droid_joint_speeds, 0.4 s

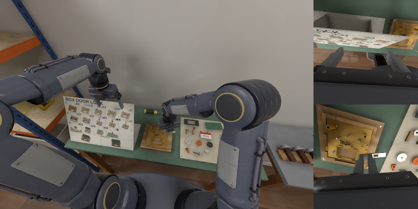R joints -40 44 -12 104 -13 44 22, 406 -1 959, 0 0 -100, 31 -95 0, 10. L joints 1 6 0 96 -21 78 4, 404 299 1152, 0 0 -100, 0 -100 0, 110. Torso joints 576. Base. Camera 51 13 1589, 66 10 -74, 14 -99 0

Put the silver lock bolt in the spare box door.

[-0.14, 0.34, -0.11, -0.17, 0.20, -0.13, 0.58, 1.00, 0.00, 0.00, 0.00, 0.00, 0.00, 0.00, 0.00, 0.00, 0.000, 0.000, 0.000, 0.000]
